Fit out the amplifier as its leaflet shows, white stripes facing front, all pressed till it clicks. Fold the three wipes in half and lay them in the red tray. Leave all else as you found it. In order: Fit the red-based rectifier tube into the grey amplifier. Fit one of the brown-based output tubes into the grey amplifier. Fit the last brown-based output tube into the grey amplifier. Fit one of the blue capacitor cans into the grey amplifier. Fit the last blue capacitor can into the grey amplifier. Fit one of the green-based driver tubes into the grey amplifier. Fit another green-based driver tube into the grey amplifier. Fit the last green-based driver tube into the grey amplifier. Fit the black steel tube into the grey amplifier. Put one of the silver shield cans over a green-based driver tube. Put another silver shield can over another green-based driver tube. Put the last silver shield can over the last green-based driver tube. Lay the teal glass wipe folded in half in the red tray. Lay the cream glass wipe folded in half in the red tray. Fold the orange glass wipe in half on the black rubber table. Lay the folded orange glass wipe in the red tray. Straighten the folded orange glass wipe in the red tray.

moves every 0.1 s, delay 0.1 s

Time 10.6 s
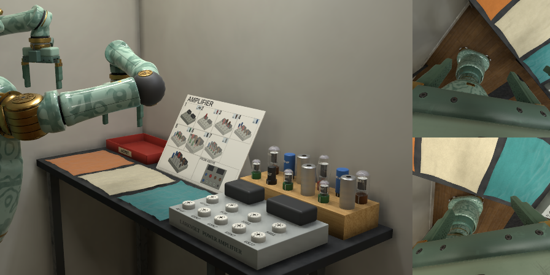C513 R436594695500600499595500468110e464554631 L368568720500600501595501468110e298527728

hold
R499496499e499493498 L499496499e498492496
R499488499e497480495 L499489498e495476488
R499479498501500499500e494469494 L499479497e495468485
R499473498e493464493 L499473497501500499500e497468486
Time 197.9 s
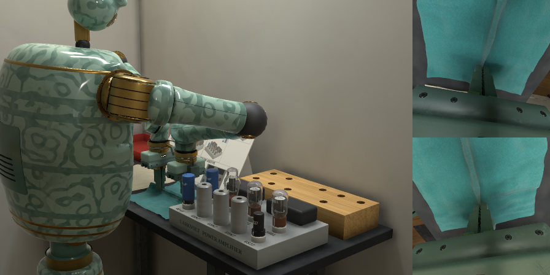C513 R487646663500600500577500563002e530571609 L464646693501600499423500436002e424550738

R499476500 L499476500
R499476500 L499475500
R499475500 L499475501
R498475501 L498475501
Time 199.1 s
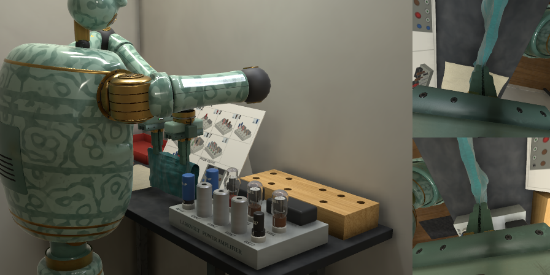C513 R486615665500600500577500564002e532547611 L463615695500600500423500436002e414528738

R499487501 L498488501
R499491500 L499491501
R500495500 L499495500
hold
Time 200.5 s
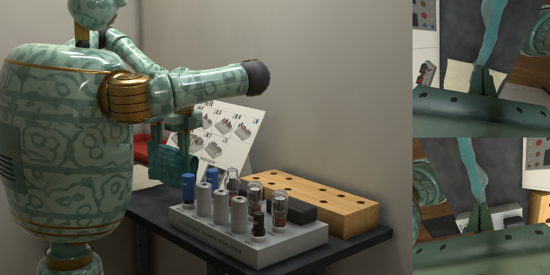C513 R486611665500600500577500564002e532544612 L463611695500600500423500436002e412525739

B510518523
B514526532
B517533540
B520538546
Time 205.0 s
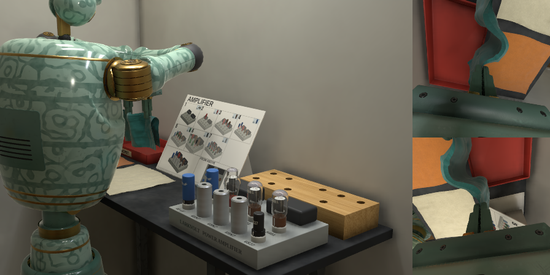C513 R446606781504600503577495563002e485543722 L424607804502600501423502437002e355538781

R498499529503500497500 L498499535504500496500
R501500529504500496500 L497500535503500497500
R506501528506500494500 L499500534503500496500
R511502527507500492500 L505501533505500494500
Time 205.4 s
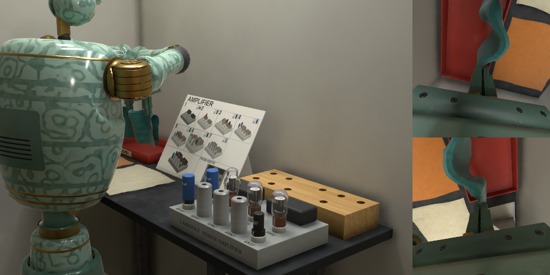C513 R446606794510599508577487563002e475545726 L423607819507600505423508437002e356542782

R515502526508500490500 L511501532507500492500
R518503526509500489500 L517502532509499490500
R520503526509499489500 L521503531510499488500
R520504526509499489500 L524504530511500487500
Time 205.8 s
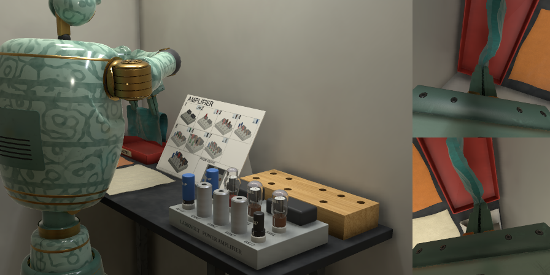C513 R452608803522596517574472561002e469547728 L428608831517598514425522438002e359546782

R519505524509500490500 L523504529511500488500e511511498
R516508520508500491500 L520507526510500489500e511513498
R512511515506499493500 L517511521508500490500e509514497
R508514510504499495500 L512515513505500493500
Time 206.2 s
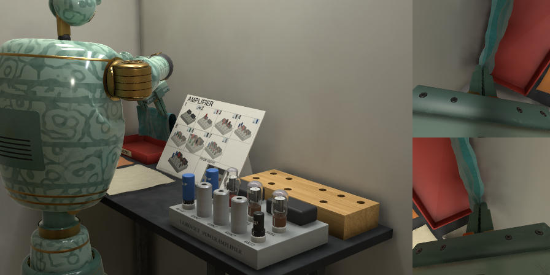C513 R460612813534590528569456557002e462552729 L437612843533590527430543443002e365553781

R505514506503500497500 L508514508504499495500
R503511503502500498500 L505511504
R502506502 L503507501
R501503500501500499500 L502503500501500499500
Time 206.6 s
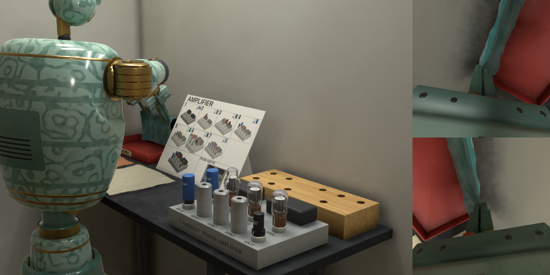C513 R461616815537588531568452556002e459556729 L439617846537588530432548444002e367557780

hold
hold
hold
hold
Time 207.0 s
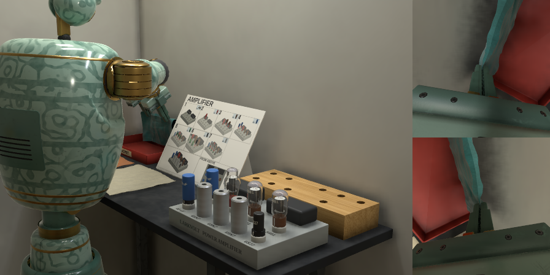C513 R462617815537587531568451555002e459556729 L439617846537587531433549444002e367557780

hold
hold
L499498499
hold
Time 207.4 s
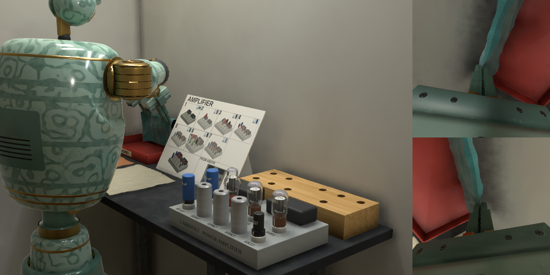C513 R462617815537587531568451555002e459556729 L439617846537587531433549444002e366557780

hold
hold
hold
hold
hold
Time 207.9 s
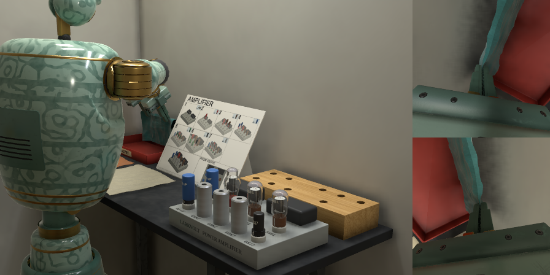C513 R462617815537587531568451555002e459556729 L439617846537587531433549444002e366557780

hold
hold
R499502499 L499502499
R498505498499500501500 L498505498499500501500
R496509497498500502500 L497509497498500502500
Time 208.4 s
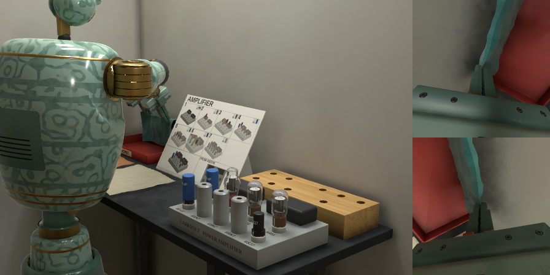C513 R461618815537588531568452556002e459557729 L439618845537588531432548444002e366557780

R495511496498500502500 L496512495498500502500
R493512495499500502500 L494514494499500502500
R492513494498500502500 L491513494499500503500
R491513493498500502500 L491512493498500503500
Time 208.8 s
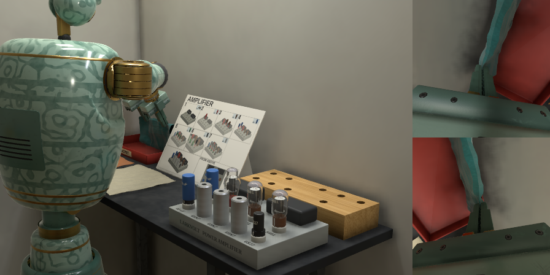C513 R459622814535589529569455557002e458559729 L437623844535589529431545443002e366559780

R491513492498500503500 L491512492497500503500
R491512492498500503500 L490512492
R491512492498500503500 L490512492498500502500
R490511492498500502500 L490512492498501503500
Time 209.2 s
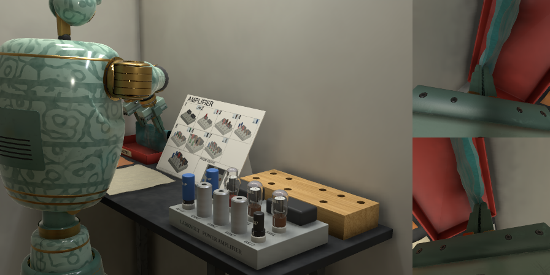C513 R455629810531592526571460558002e459562729 L433629840531591526429540442002e362561781

R490511491498500502500 L490511491498500503500
R490511491498500502500 L490510491498500502500
R490511491498500503500 L489510491498500502500
R489511491498500503500 L489511491498500503500e493499502
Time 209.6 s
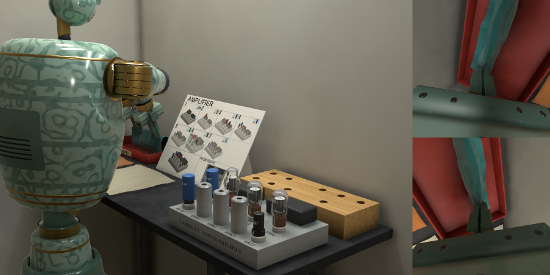C513 R451633807528593523572463559002e459563728 L429633837528593523428537441002e359562781

R490510492498500503500e501501500 L490511491498500503500e495499501
R490511491498500502500 L490510491497500503500e494500500
R489510491498500503500 L489510491497500503500
R488511491498500503500 L489511491498500502500
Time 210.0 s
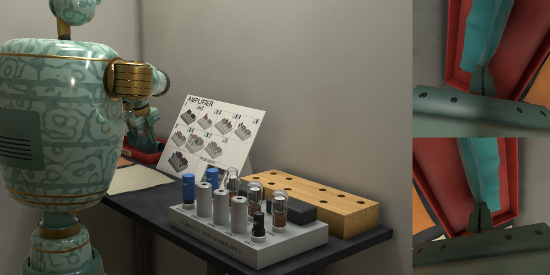C513 R446638803524595520573468560002e460565728 L424638833524595520427531440002e356562782

R489510492498500503500 L489511492498500502500
R489510491498500503500 L489511491498500503500
R489509491498500502500 L489509491498500503500
R490508491498500502500 L490508491498500502500
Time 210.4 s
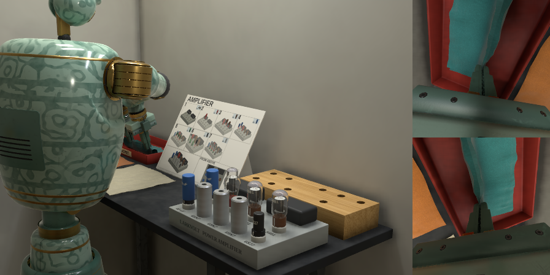C513 R443642800521596518574473561002e460567728 L420642830521596517426527439002e354563782

R491507492 L491507492498500502500
R493506494499500501500 L492506493
R495504496499500501500 L495504495
R497502497
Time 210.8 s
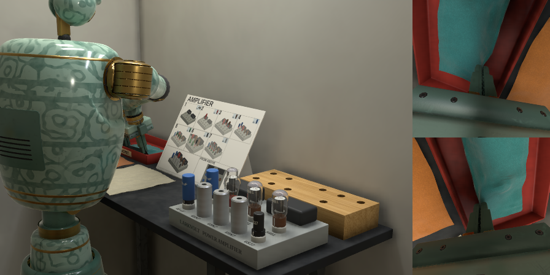C513 R439645797519597516575475561002e460569727 L417646827519597515425524438002e350564782

hold
hold
hold
R500499500500500500515 L499499500500500500515
hold
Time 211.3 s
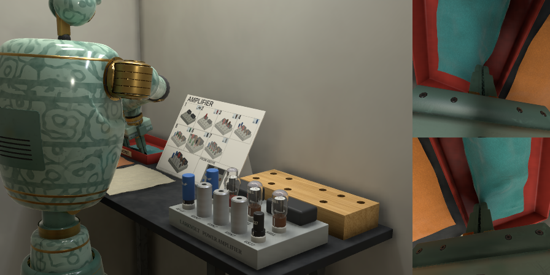C513 R439645797519597515575476561007e460569727 L417646827519597515425524438008e350564782

hold
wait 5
R500495499500500501500 L500496499500500501500
R499491499499500502500 L500491498499500502500
R499487498498500503500 L500486498498500503500
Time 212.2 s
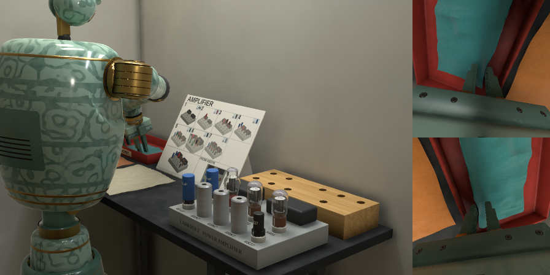C513 R439645797518597515575476562017e460568727 L417645827518597515425524438017e350563782

R499484497497500503500 L499484497497500503500
R499481497497500504500 L499481497497500504500
R499480497497500504500 L499480497497500504500
R499480497497500504500 L499480497497500504500
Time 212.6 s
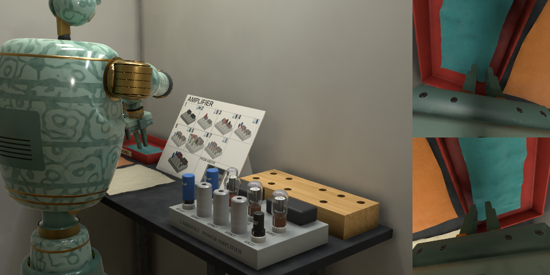C513 R438637796513598511576482562017e464564728 L416638826513599511424517437017e352559783

R499482498497500503500 L499481498497500503500e506488501
R499485498497500503500 L499485498497500503500e506489500
R499489498498500502500 L499489498
R500494499499500501500 L499494498499500501500
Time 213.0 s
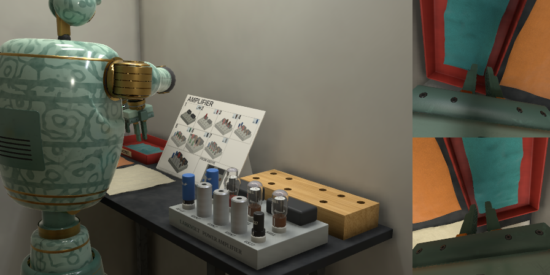C513 R438631795509599507577489563017e465561728 L416631825509599507423511437017e353555783

hold
hold
hold
R501499492500500501529 L502499493500500501529
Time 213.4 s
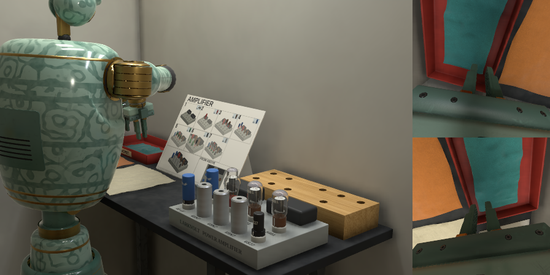C513 R438630795508599507577489563017e465561728 L416630825508599507423511437017e353554783

R503498484499500501500e521493496 L503498485499500501500
R506497476499500502500e530490493 L504497475498500502500
R507496469498500502500 L505496468498500503500
R509495462497500503500 L506495461498500503500
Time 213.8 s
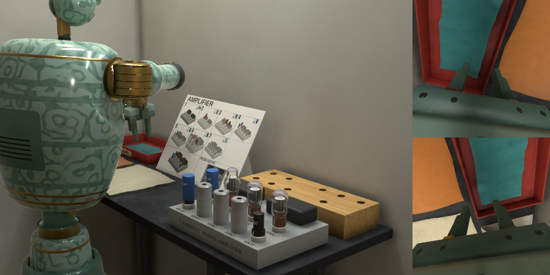C513 R440629788506600506577491563046e473559727 L417629818506600505423508436046e353553783

R510496457497500503500 L507495456497501503500
R510496454497500503500 L507495454497500503500
R509496454497500503500 L507495453497500504500
R507497454497500503500 L504497453e507486498
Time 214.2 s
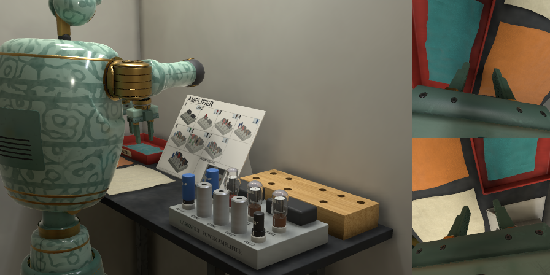C513 R444627768502600502577497564046e493554718 L421627798502600502423502436046e353547783

R505500454 L502499453498500502500e507487498
R502502454498499501500 L499501454e504492499
R500504454 L497504454499499501500e504494499
R499505454499499500500 L496504454499499500500
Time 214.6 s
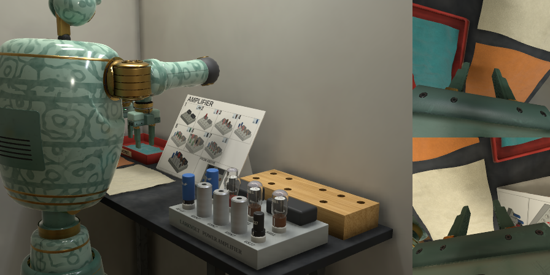C513 R446627752500600501577499564046e501553712 L422628782500600501423500436046e355544782

R498505454 L496504453499499500500
R498505453499499500500 L496505453
R498505455 L496504455499499501500
R498505459499499500500 L496504460
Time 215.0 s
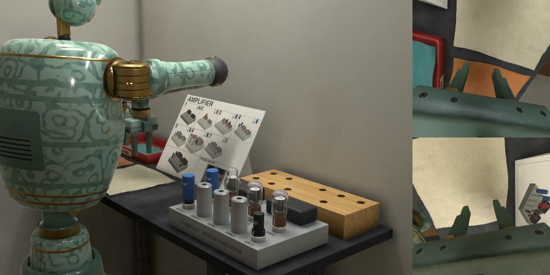C513 R445630731500600501576500565046e509552705 L421630760500600500424500435046e359541781

R498504464 L497504465500499500500
R499503472500499500500 L497503472
R499502480 L498501480
R500501489 L499501489
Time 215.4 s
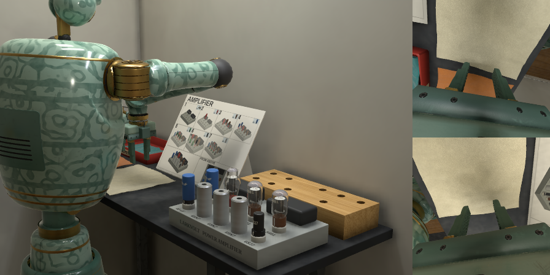C513 R445631719500600501575500566046e511553702 L420631749500600501425500434046e364541780

hold
hold
hold
R498503499 L500503500
R498508499500501500500 L500508500500502500500
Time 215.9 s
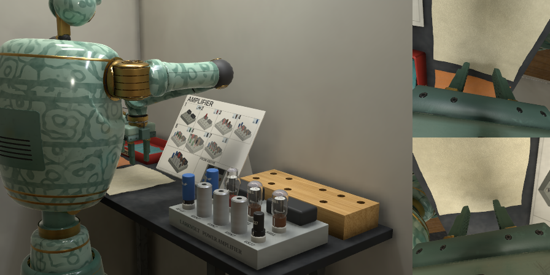C513 R445631718500600501575500566046e512553701 L420631747500600500425500434046e365541780

R497514498500503500500 L501514500500503500500
R497519497500504500500 L502518501500504500500
R496522497500505500500 L502522501500504500500
R496523497500505500500 L501523501500504500500
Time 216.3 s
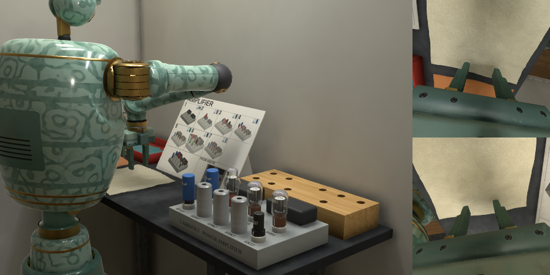C513 R444638717500600500578500563046e510560703 L420638748500600500422500438046e367547780

R497523498 L500523501500503500500
R499523499 L500523500
R500520499 L500519500
R500515499 L500514500
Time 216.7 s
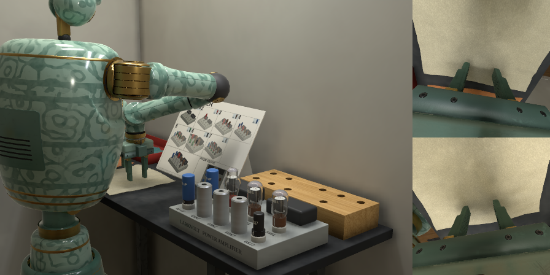C513 R443646716500600500580500560046e509565703 L421646748500600500420500440046e368553780

R499509500 L500508500
R500504500 L500505500
R500503500 L500502500
hold
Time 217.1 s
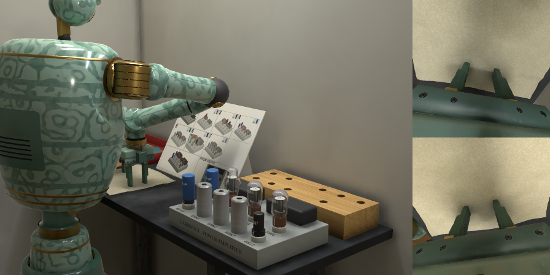C513 R443650716500600500580500560046e509568702 L421651748500600500420500440046e368556779

hold
R500502500500500499497 L500501500500500500497
hold
R500502501501500499497
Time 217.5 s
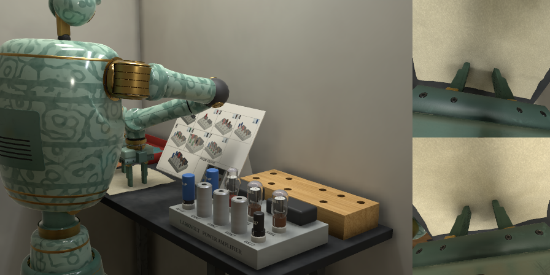C513 R443650716500600499580500560043e508568702 L421651748500600500420500441043e368556779

L500501500500500500497
R501502501501500500497
L500501500500500500497
R502502501500501499497
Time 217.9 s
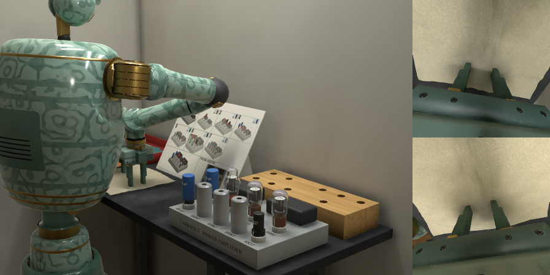C513 R442650716499600500580501560038e509569702 L421651748500600500420500441038e368556779

L500501500499499500497
R501502501501500499497
L500501500500500500497
R501502501501500499497
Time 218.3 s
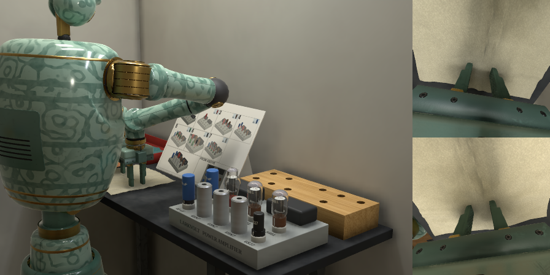C513 R442650716500600500580500560033e508569702 L421651748500600500420500440033e368556779

L499501500500500500497
R502502501500500499497
L500501501500500500497
R502502501501500500497
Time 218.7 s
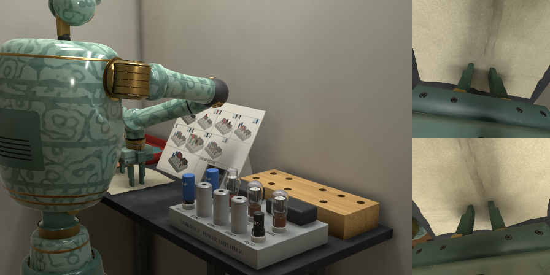C513 R442650716500600499580501560028e508568703 L421651748500600500420500440027e368556779

L500501500500500500497
R502502501500500499497
L500501500500500500497
R501502501500500499497
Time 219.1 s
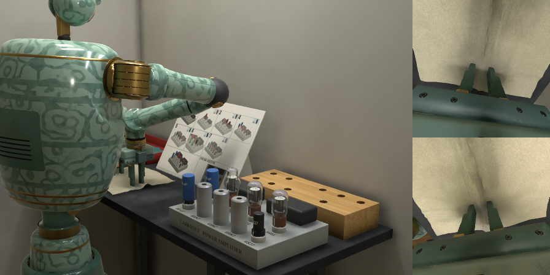C513 R442650716500600499580501560023e509569702 L421651748500600500420500441022e368556779

L500501501500499500497
R502502501501500499497
L500501500500500500497
R502502501501500500497
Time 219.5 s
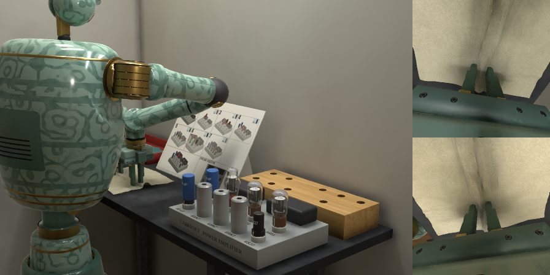C513 R442650716500600500580500560018e508568703 L421651748500600500420500440017e368556779

L500501500500500500497
R502502501500501499497
L500501501499500500497
R501502500500500499497
